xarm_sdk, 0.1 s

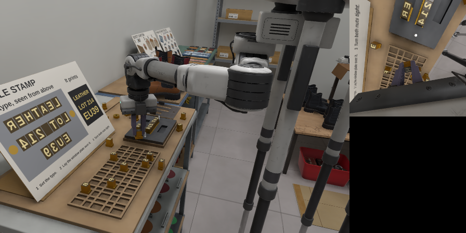R 566 190 97, 0 0 -100, -83 -56 0, 17. Base. Camera 268 891 502, 22 -88 -42, -96 -27 6
arm.set_servo_cartesian([566.3, 190.4, 97.1, 179.8, 0.1, -55.8])
arm.set_gripper_position(133)
base.move(0.0, 0.0, 0.0)

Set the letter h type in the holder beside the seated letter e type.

arm.set_servo_cartesian([583.4, 136.2, 97.4, 179.9, 0.2, -67.6])
arm.set_gripper_position(0)
